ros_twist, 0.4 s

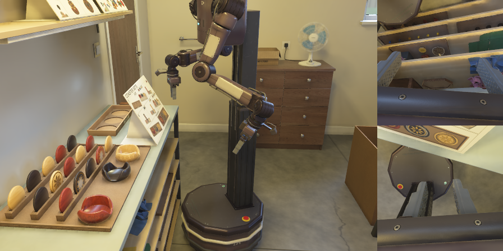R 256 -169 150, 0 0 -100, 0 -100 0, 36. L 87 415 68, 35 -30 -89, 64 77 0, 110. Base. Camera 647 1636 696, -24 -90 -37, -96 26 -2

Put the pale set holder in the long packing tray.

right_twist: {linear: {x: -0.005, y: -0.009, z: 0.000}, angular: {x: 0.01, y: 0.00, z: 0.00}}
right_gripper: {position: 0.036}
left_twist: {linear: {x: -0.004, y: -0.009, z: 0.005}, angular: {x: 0.00, y: -0.01, z: 0.00}}
left_gripper: {position: 0.110}
cmd_vel: {linear: {x: 0.020, y: 0.027}, angular: {z: 0.112}}
